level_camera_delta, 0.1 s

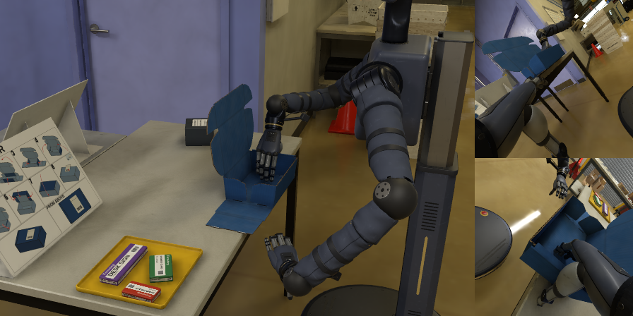R 128 789 1764, 1 99 10, -26 10 -96, 96, tips 15 -8 124, 21 102 125, 4 103 125, -13 102 122, -28 101 104. L 137 897 1331, -9 82 57, 11 58 -81, 96, tips 15 36 106, 21 -130 107, 4 -131 108, -12 -131 105, -30 -123 86. Base. Camera 1572, 0 39 92, 100 -1 0

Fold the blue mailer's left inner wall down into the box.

R503512504505500497499t500500500i500501500m501499502r500500500l500501500 L468505510503501509500t500488510i500512510m500512510r500514510l502512511 B500500500
